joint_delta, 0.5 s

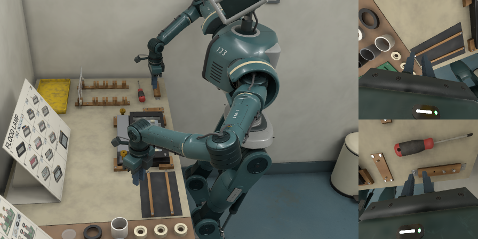R joints 57 87 -90 117 72 -61 28, 309 -409 73, 1 0 -100, 10 -99 0, 22. L joints 85 65 -103 110 -98 74 5, 414 305 139, 1 0 -100, -67 -74 0, 19. Torso joints 453. Base. Camera 461 1297 1124, -14 -80 -59, -99 12 7

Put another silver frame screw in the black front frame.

R466554491401567575396500 B500500500
